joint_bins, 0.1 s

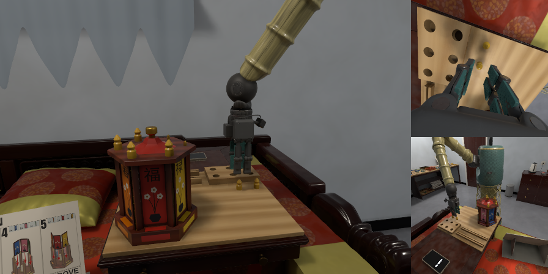R joints 127 25 14 103 -50 -36 -34, 735 -295 315, 0 0 -100, -92 40 1, 32. Torso joints 666. Base. Camera 166 191 599, 82 -52 -25, -54 -84 -1

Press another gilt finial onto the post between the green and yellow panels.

126 128 128 127 128 129 128 72 128 128 128 128
